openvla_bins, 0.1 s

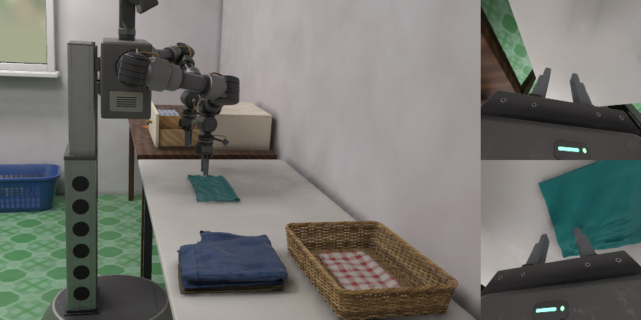R -154 46 2371, -6 97 24, 22 25 -94, 49. L -242 -79 2567, -6 97 24, -13 23 -96, 39. Base. Camera 666, 6 -97 -24

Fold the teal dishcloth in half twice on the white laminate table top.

128 132 129 126 128 128 115 128 128 128 128 128 128 90 128 128 128
